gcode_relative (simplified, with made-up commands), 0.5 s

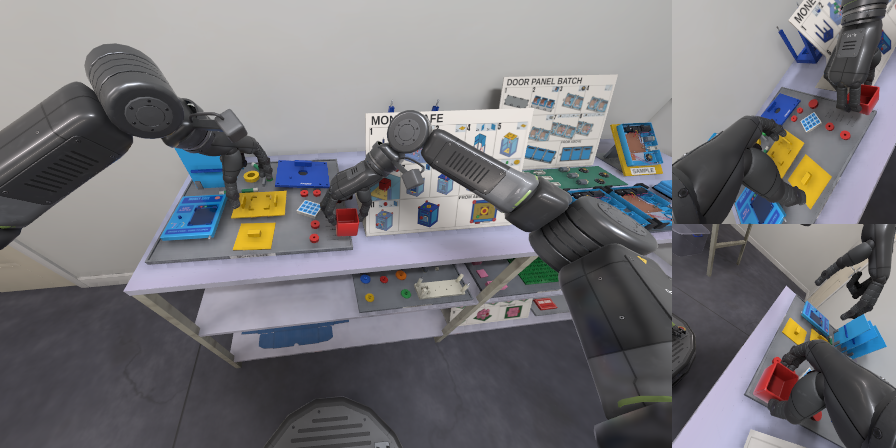R 525 -61 95, 1 1 -100, -1 100 1, 45, tips 15 16 124, 23 77 125, 6 77 125, -10 42 56, -22 42 51. L 534 136 188, -1 1 -100, -91 42 1, 86, tips 15 3 124, 24 -97 125, 6 -99 125, -10 -40 66, -22 -39 60. Base. Head -4 38. Camera 157 -6 471, 68 -6 -73, -7 -100 1

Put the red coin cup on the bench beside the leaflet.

T1 G91 G1 X-17.7 Y-99.9 Z-22.3 A0.2 B-0.4 C0.9 S30.3
T2 G91 G1 X-0.7 Y-34.8 Z-31.2 A-0.2 B-0.3 C-23.1 S69.1
T2 M100 (thumb) 0.1 -8.8 0.1
T2 M100 (index) 0.1 6.6 -0.3
T2 M100 (middle) -0.1 8.9 0.0
